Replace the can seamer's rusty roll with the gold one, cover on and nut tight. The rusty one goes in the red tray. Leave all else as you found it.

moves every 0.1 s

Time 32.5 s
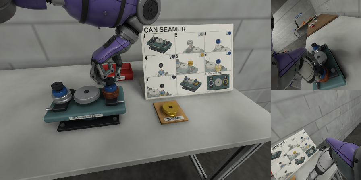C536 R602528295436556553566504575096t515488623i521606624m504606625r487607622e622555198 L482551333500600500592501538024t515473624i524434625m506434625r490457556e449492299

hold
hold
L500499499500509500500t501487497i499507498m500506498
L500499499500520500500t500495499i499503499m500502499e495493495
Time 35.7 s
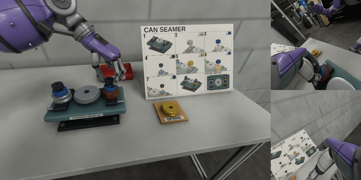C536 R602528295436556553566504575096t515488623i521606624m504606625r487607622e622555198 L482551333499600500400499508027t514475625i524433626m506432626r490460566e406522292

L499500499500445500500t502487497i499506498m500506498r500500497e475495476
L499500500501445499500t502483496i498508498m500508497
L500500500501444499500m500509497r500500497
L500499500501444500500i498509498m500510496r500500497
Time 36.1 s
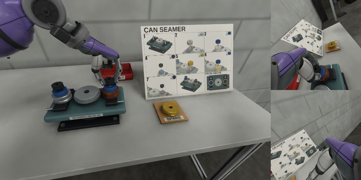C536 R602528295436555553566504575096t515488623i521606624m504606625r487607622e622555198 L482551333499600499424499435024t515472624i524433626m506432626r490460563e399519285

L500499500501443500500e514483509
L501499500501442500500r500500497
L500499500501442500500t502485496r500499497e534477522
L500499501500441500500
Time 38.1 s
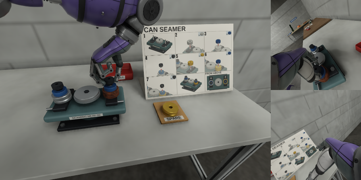C536 R602528295436555553566504575096t515488623i521606624m504606625r487607622e622555198 L482551333500600500599500515026t516473625i524433626m506432626r490457556e447490298

L499499499500557500500t498502500i500499500m500498500
L500500499499558500500t499502500i500498500m500498500e460505494
L500501499499558500500t499504500i500495500m500495500e452522499
L500501500500558500500i499495500m500497500r500502505e447532499
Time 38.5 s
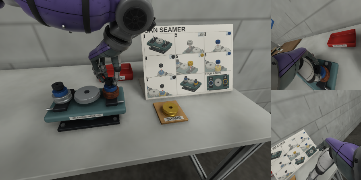C536 R602529295436555553566504575096t515488623i521606624m504606625r487607622e622555198 L482551333499600499578500437031t515476625i524430626m506429626r490457556e432492295

L500500500500558499500t500502500i500497500r500503506e445541496
L500500500500558499500r500502507e445547492
L499501500500558500500r500500505e450546487
L498501500499558500500i500501500r500500504
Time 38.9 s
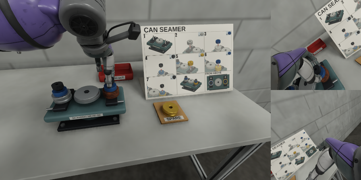C536 R602528295436555553566504575096t515488623i521606624m504606625r487607622e622555198 L482551333499600500505500400036t514478625i524427626m506428626r490460563e410510292

L498501500499557500500
L499500500499558499500
L500500501499557498500
L500500501499556498500
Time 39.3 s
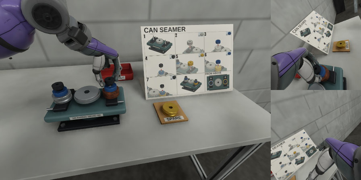C536 R602529295436555553566504575096t515488623i521606624m504606625r487607622e622555198 L482551333498600500430499428036t514478625i524428626m506428626r490460566e399519285

L501501501499556499500e506505507
L501500501498555499500
L501500501498556500500
L501500501499556499500
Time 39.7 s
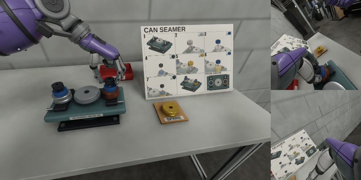C536 R602528295436556553566504575096t515488623i521606624m504606625r487607622e622555198 L482551333499600500400499500036t514478625i524428626m506428626r490460566e404522291

L501500500499540499500
L501500500499518500500
hold
L500501500500500500500
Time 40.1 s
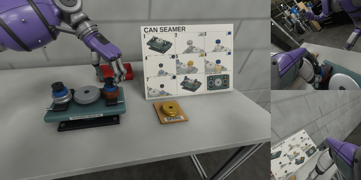C536 R602528295436556553566504575096t515488623i521606624m504606625r487607622e622555198 L482551333500600500406500535036t514478625i524428626m506428626r490460566e411522296

L500501500
hold
Lt501497500i500504500m500502500
L500500500500498500500t501494500i500507500m500506500
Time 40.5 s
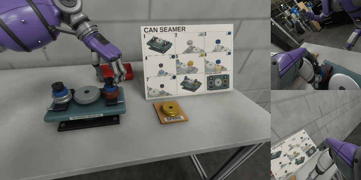C536 R602528295436556553566504575096t515488623i521606624m504606625r487607622e622555198 L482551333500600500406500535035t515478625i524429626m506428626r490460566e411523296

L500500500500496500500i500507500
L500500500500492501500t500495500i500507500m500506500e494497495
L500500500500486501500t500499499i500503499m500501499
L499500500500470500500t501493498i499505498m500503498
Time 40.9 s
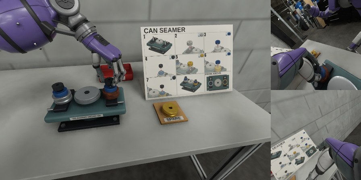C536 R602529295436555553566504575096t515488623i521606624m504606625r487607622e622556198 L482551333499600500403499524026t514475625i525434626m506433626r490460566e409522294

L499500500501454500500t502487496i498507497m500506497r500500497
L499499500501445500500t503482495i498510497m500508497e475494476
L500499500501444500500t502484496r500500497
L500499500501443499500r500500497
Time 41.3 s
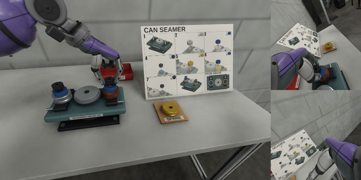C536 R602528295436555553566504575096t515488623i521606624m504606625r487607622e622555198 L482551333498600499416498446024t515473624i524434626m507433625r490460563e400520286

L500499499501445499500
L500499499501443500500r500500497e512483507
L500500500500442500500
L500499500500442500500t503485496r500499497
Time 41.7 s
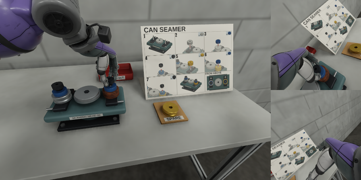C536 R602528295436556553566504575096t515488623i521606624m504606625r487607622e622555198 L482551333500600499482499402024t515473624i525434626m507433625r490460559e403515288

L501499500501441501500e543475525
L501499500501442501500
L500499500500441501500m499507498r500499498e550480522
L500499500500442501500e549482517
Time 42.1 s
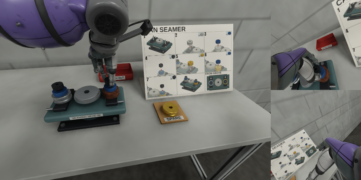C536 R602529295436556553566504575096t515488623i521606624m504606625r487607622e622555198 L482551333501600500560499420024t515473624i524434626m506434625r490459557e421506298

L501499500500441501500e549476510
L501499500500441501500r500498499e548470502
L500499500500442501500e544470497
L500499500500441501500e541477496
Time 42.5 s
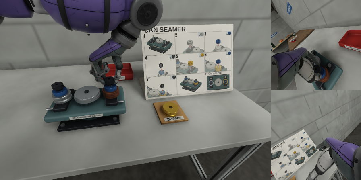C536 R602528295436556553566504575096t515488623i521606624m504606625r487607622e622555198 L482551333500600499600500492024t515473624i524434626m506434625r490457555e440495299

L500499500500442501500e535485497
L500498500501456500500
L500498500501479500500e510497499
hold
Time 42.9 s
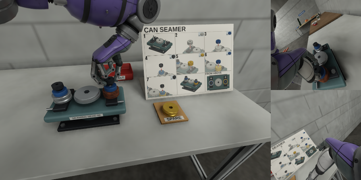C536 R602528295436556553566504575096t515488623i521606624m504606625r487607622e622555198 L482551333500600500591500541024t515473624i524434626m506434625r490456555e450492299

L500499499500500500500
hold
Lt502485496
L500499500500506500500t501493499i499505499m500503499
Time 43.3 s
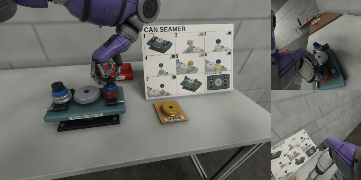C536 R602528295436556553566504575096t515488623i521606624m504606625r487607622e622555198 L482550333500600500591500541024t515473624i524434626m506434625r490456555e450491298

L500499500500514500500t499500500i500499500m500499500
L500499500500527500500t500501500
L500499500500541500500t500501500i500498500m500498500
L500500499499550500500t500502500i500498500m500498500e477491491
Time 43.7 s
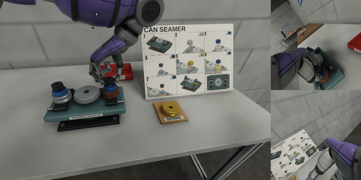C536 R602528295436555553566504575096t515488623i521606624m504606625r487607622e622555198 L482550333500600500600500496029t516475625i524432626m506432626r490456555e446490297

L500500499499552500500t499503500i500497500m500497500e469497492
L500500499500553500500t499504500i500497500m500496500e460508495
L500500500500553500500t499502500i500496500r500502503e454520498
L500501500500551500500t500501500i500498500r500503506e453527498
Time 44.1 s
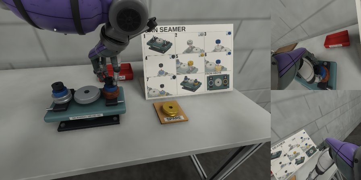C536 R602528295436555553566504575096t515488623i521606624m504606625r487607622e622555198 L482550333499600500569500428036t515478625i524428626m506428626r490458557e431492295

L500501500499553499500r500502507e450538497
L500500499499552499500i499500500r500502506e452544495
L498500500500552500500m501500500r500501505e454545490
L498501500500552500500
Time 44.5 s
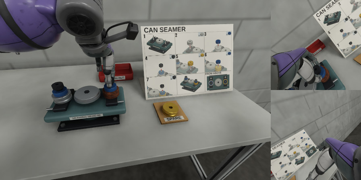C536 R602528295436555553566504575096t515488623i521606624m504606625r487607622e622555198 L483550333499600500511500401036t515478624i524428626m506427626r490460564e411509293

L499501500499552500500
L500500500499552499500
L500501501499553499500
L499501501499553499500e489512492
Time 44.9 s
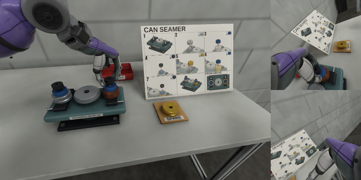C536 R602528295436555553566504575096t515488623i521606624m504606625r487607622e622555198 L482550333498600501433499426036t515478624i523428626m507428626r490460565e400518286

L500500501498552499500
L500500501498553499500
L501501501498552499500
L501500501499540499500
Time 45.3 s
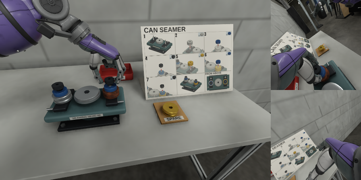C536 R602529295436556553566504575096t515488623i521606624m504606625r487607622e622555198 L482551333499600500400499490036t515478624i523428626m507428626r490460565e402522289

L501500500500520499500e508500507
hold
hold
Lt500499500i500502500m500501500
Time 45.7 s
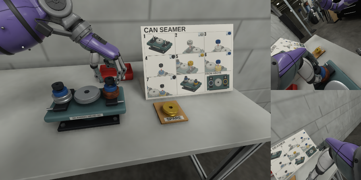C536 R602528295436556553566504575096t515488623i521606624m504606625r487607622e622555198 L482550333500600500400500500036t515478624i523428626m507428626r490460565e404522291

L500501500500498500500t500495500i500507500m500507500
L500500500500495500500m500506500
L500500500500490500500t500495500i500507500m500506500
L500500500500483500500t500499499i500503499m500501499
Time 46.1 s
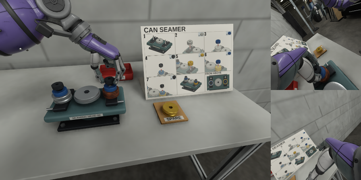C536 R602528295436556553566504575096t515488623i521606624m504606625r487607622e622555198 L482551333500600500401500490027t515475625i524434626m507433626r490460565e403522290

L499500500500469501500t501493498i500505498m499504498
L499500500500456501500t502487497i499506498m499507497r500500497e487494486
L500500500501449500500t502484496i499508498m499509497
L500500500501447499500r500500497
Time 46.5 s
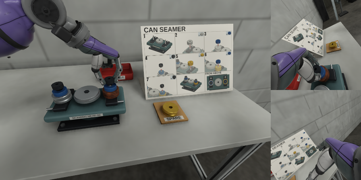C536 R602528295436555553566504575096t515488623i521606624m504606625r487607622e622555198 L482551333499600500425499434024t515473624i524434626m506433625r490460563e399520285

L500500500500447500500i498509497r500500497e507486504
L500500500500447500500
L500499500501447500500r500500497
L500500500501448500500r500499497e532479520
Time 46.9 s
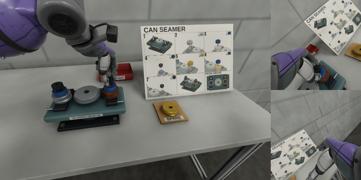C536 R602528295436556553566504575096t515488623i521606624m504606625r487607622e622555198 L482551333500600500491500400024t515473624i524434625m506433625r490460560e405514289

L500500500500447500500
L500499500500447500500
L500499500500446501500r500499498e546484520
L500499500500448501500e545481514
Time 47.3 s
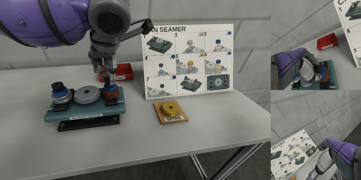C536 R602528295436556553566504575096t515488623i521606624m504606625r487607622e622555198 L482551333500600499562499422024t516473624i524434625m506434625r490459557e422506298

L500499500500447501500e544476508
L500499500501448501500t500486496i499509498r500499499e541472501
L500498500501448501500e539473497
L500498500500447500500e537478496
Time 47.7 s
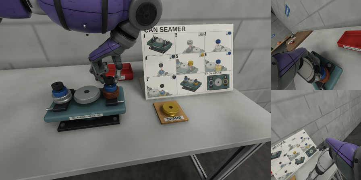C536 R602528295436556553566504575096t515488623i521606624m504606625r487607622e622555198 L482550333499600500599501486024t515473624i524435625m506434625r490458556e439496299

L500498500500448500500e533484497
L500499500501451500500e527490498
L500499500501469500500
L500499500500489500500
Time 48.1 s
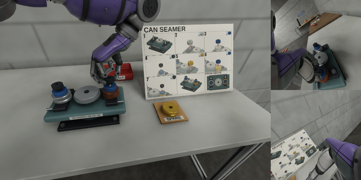C536 R602528295436556553566504575096t515488623i521606624m504606625r487607622e622555198 L482550333500600500591500541024t515474624i524435625m506434625r490458556e449491298

hold
hold
L501497500e501496497
L500493500e503492495
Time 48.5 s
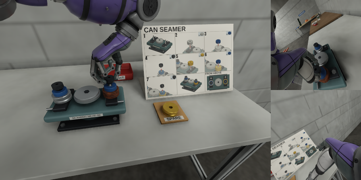C536 R602528295436556553566504575096t515488623i521606624m504606625r487607622e622555198 L482549333500600500591500541024t514474624i524435625m506434625r490458556e450491298

L500488500e505489493
L500486499500501500500e505488492
L501487499501505499500
L504488497503511499500
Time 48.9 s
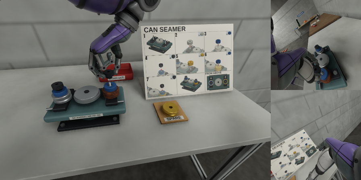C536 R602528295436556553566504575096t515488623i521606624m504606625r487607622e622555198 L483544333501600501593499537024t514474624i524435625m506434625r490458556e451486295

L507490494504516499500
L511491491504518499500
L515494488503519499500e495494495
L517496487503520500500t502485497i498508498m501507498r500499500e496498498
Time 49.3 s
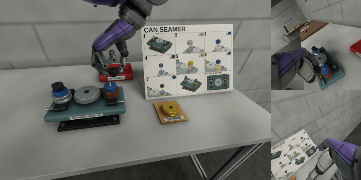C536 R602528295436555553566504575096t515488623i521606624m504606625r487607622e622555198 L488541329503600506599497511024t514474624i524435625m506434625r490457556e449483292

L517499487503520500500e497499499
L518502486503520500500e499499499
L518504486503520500500e501498499
L517506487503520501500e502499499
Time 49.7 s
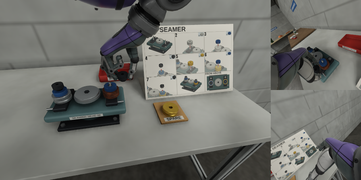C536 R602529295436556553566504575096t515488623i521606624m504606625r487607622e622555198 L495542324504599510598498481024t515474624i524435625m507434625r490457556e449482292

L517507488503519501500
L516508487502519501500
L515510488502519501500
L515512489502520501500t503485495
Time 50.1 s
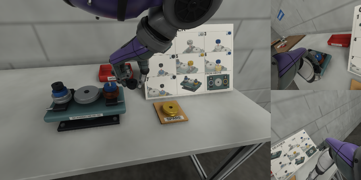C536 R602528295436556553566504575096t515488623i521606624m504606625r487607622e622555198 L502545319505599512589501454024t515474624i524435625m507434625r490457556e450482292

L514514490501520502500
L513514490501520502500e502511509
L512516490501520502500e502514511
L511517492500519502500e502510508
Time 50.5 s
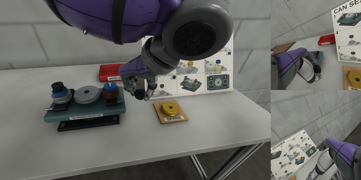C536 R602528295436556553566504575096t515488623i521606624m504606625r487607622e622555198 L508552315506599512572504431024t516473624i524435626m507434625r490457556e452485295

L510519493500520503500
L509519493499520503500e500513509
L508520494499520503500e497520513
L506520496499519502500
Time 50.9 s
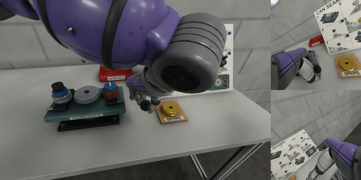C536 R602528295436556553566504575096t515488623i521606624m504606625r487607622e622555198 L511560312504599510549506413024t516473624i524435626m507434625r490457556e452491298

L505521496498520502500
L505522496498520503500
L504521497498520503500
L503521499498520502500e488523510
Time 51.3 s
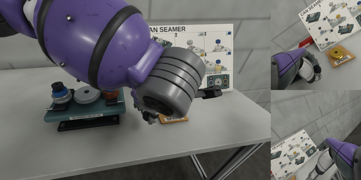C536 R602528295436556553566504575096t515488623i521606624m504606625r487607622e622555198 L513569310502600506522505402024t516473624i524435626m507434625r490457556e450496301

L502520499497520502500e484524510
L501519500497519502500
L501516500497516502500
L500513500497512501500t501485496
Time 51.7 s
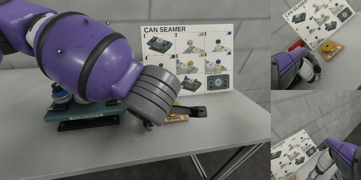C536 R602528295436556553566504575096t515488623i521606624m504606625r487607622e622555198 L514576310500600502498502400024t516473624i524435626m507434625r490457556e444504304

L500512500498507501500
L500512500499503500500
L500509500
L500506500
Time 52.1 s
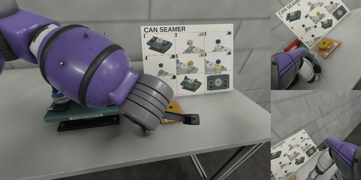C536 R602528295436556553566504575096t515488623i521606624m504606625r487607622e622555198 L513581310500600500492500400024t516473624i524435626m507434625r490457556e443508305

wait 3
Lt500493499i499505499m500504499
Lt500499500i500500501m500501500
L500500500t500501500i500499500m500499500
L499498499501500500500t500501500i500498500m500498500
L499493499505498498500t500502500i500498499m500497500
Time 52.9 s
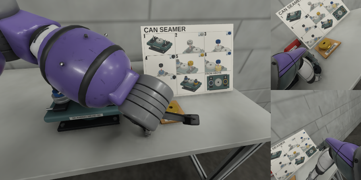C536 R602528295436556553566504575096t515488623i521606624m504606625r487607622e622555198 L513581310500600500492500400028t515476624i524433626m507432626r490457556e443508305

L499487499510496495500t500502500i500497500m500497500e504491497
L499479499512494494500t500509500i500490500m500491500r500502504
L497471500511493494500t500513500i500486500m500487500r500503506
L494462502509493494500t500517500i500483499m500483499r500503507
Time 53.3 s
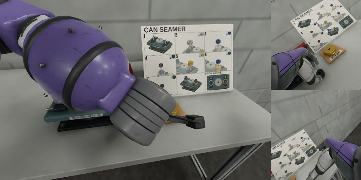C536 R602528295436555553566504575096t515488623i521606624m504606625r487607622e622555198 L513572310507599516500516401044t515483624i524424626m507424626r490459559e444503304

L490456505507493495500t500514500i500486500m500486500r500501506
L485453510505493496500t500508500r500500504e474488489
L480455514503493497500e468493488
L474459519500493498500r500500501e463503489
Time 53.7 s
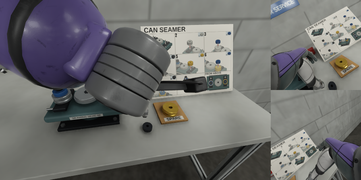C536 R602528295436555553566504575096t515488623i521606624m504606625r487607622e622555198 L507554315511596524511523403071t515496624i524410626m507410626r490460565e433498299

L469464524497493500500r500500501e462508489
L464472528494493501500
L462481530493493502500
L464492528491493503500
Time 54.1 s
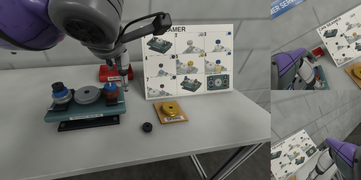C536 R602529295436555553566504575096t515488623i521606624m504606625r487607622e622555198 L493542325509598518521516404072t515496624i524410626m507410626r490460566e418502294

L469501525489493504500
L478509518488494506500
L487513512489495506500
L495511506493497504500
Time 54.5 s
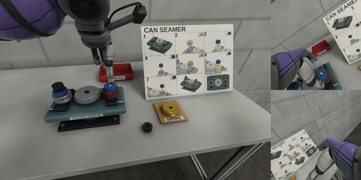C536 R602529295436556553566504575096t515488623i521606624m504606625r487607622e622555198 L483544333501600502529502404072t515496624i524410626m507410626r490460566e415505294

L499508502
hold
hold
L500500500500500500500
hold
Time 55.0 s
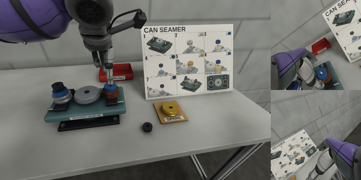C536 R602529295436556553566504575096t515488623i521606624m504606625r487607622e622555198 L482546333500600500530500404072t515496624i524410626m507410626r490460566e416506294

hold
L500509500t500494500i500503500m500506500e500501500
L500518500t500488500i500509500m500511500e500504501
L500521500t500488500i500510500m500512500e499507502
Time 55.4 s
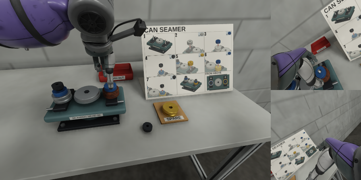C536 R602528295436556553566504575096t515488623i521606624m504606625r487607622e622555198 L482551333499600500530500404058t515489624i524415626m507417626r490460566e415506294

L500519500t500489500i500510500m500512500e499507502
L500515499t500490500i500511500m500513500
L500510500t500491500i500513500m500508500
L500504500t500492500i500507499m500503499
